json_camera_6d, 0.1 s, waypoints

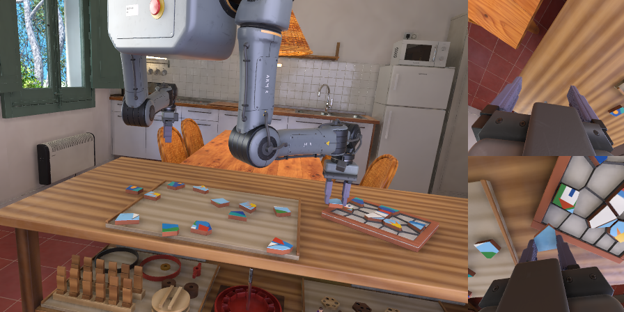R 317 138 1031, -7 97 23, 99 10 -12, 41. L -304 -84 1505, -7 97 23, 26 24 -93, 94. Base. Camera 423, 7 -97 -23
{"right": {"position": [0.317, 0.138, 1.031], "rotation": [0.137, -0.221, 0.966, 0.988, 0.104, -0.116], "gripper": 0.041}, "left": {"position": [-0.304, -0.084, 1.505], "rotation": [0.963, 0.005, 0.271, 0.262, 0.240, -0.935], "gripper": 0.094}, "base": [0.000, 0.000, 0.000]}

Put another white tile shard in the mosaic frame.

{"right": {"position": [0.347, 0.142, 1.018], "rotation": [0.294, -0.202, 0.934, 0.953, 0.139, -0.269], "gripper": 0.038}, "left": {"position": [-0.304, -0.084, 1.505], "rotation": [0.958, 0.005, 0.285, 0.276, 0.241, -0.930], "gripper": 0.094}, "base": [0.000, 0.000, 0.000]}
